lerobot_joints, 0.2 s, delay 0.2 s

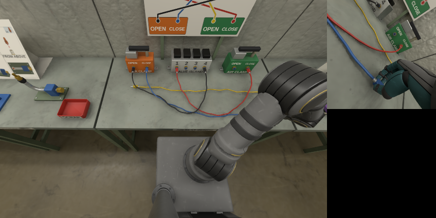R joints 36 27 -37 115 76 49 -131, 301 -353 21, 2 -17 -98, 100 8 0, 9, tips 13 30 103, 19 51 104, 3 52 104. Torso joints 505. Base. Head 0 62. Camera 4 158 618, 47 0 -88, 0 -100 0
{"j1.pos": 35.8, "j2.pos": 27.3, "j3.pos": -37.0, "j4.pos": 115.1, "j5.pos": 75.7, "j6.pos": 49.5, "j7.pos": -131.1, "grip.pos": 11, "thumb_x.pos": 13.1, "thumb_y.pos": 30.0, "thumb_z.pos": 102.8, "index_x.pos": 19.0, "index_y.pos": 50.8, "index_z.pos": 104.2, "middle_x.pos": 3.3, "middle_y.pos": 52.5, "middle_z.pos": 104.0, "t1.pos": 504.9, "forward.pos": 0.0, "left.pos": 0.0, "turn_left.pos": 0.0, "pan.pos": 0.0, "tilt.pos": 62.0}

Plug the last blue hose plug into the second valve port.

{"j1.pos": 28.4, "j2.pos": 19.9, "j3.pos": -36.7, "j4.pos": 111.1, "j5.pos": 62.2, "j6.pos": 54.9, "j7.pos": -122.6, "grip.pos": 0, "thumb_x.pos": 17.2, "thumb_y.pos": 59.4, "thumb_z.pos": 86.5, "index_x.pos": 16.4, "index_y.pos": 30.1, "index_z.pos": 94.2, "middle_x.pos": 3.5, "middle_y.pos": 42.3, "middle_z.pos": 99.5, "t1.pos": 504.9, "forward.pos": 0.0, "left.pos": 0.0, "turn_left.pos": 0.0, "pan.pos": 0.0, "tilt.pos": 62.0}
